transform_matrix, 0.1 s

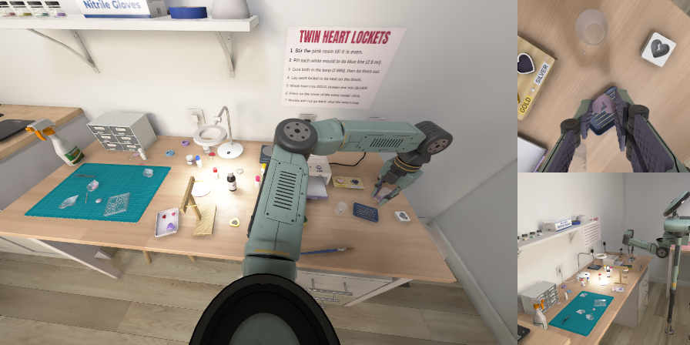R 647 -405 81, 0 0 -100, -85 -53 0, 27. Base. Head 4 45. Camera 237 6 581, 70 5 -71, 7 -100 0
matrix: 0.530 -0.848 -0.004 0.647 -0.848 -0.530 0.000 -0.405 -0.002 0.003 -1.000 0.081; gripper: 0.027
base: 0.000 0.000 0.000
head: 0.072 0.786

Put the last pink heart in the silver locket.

matrix: 0.174 -0.985 0.005 0.673 -0.985 -0.174 0.000 -0.401 0.001 -0.005 -1.000 0.079; gripper: 0.024
